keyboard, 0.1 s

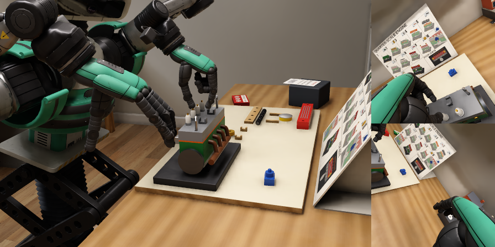R -99 229 583, 1 100 0, 99 -1 16, 96, tips 15 -12 123, 21 106 124, 4 106 125, -13 107 122, -28 104 102. L 18 275 909, 0 100 1, -98 0 19, 11, tips 15 -28 124, 15 -66 126, 7 -43 74, -10 -40 66, -22 -39 59. Base. Camera 1256, -2 34 94, 100 6 0

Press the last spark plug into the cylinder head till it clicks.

L> f3
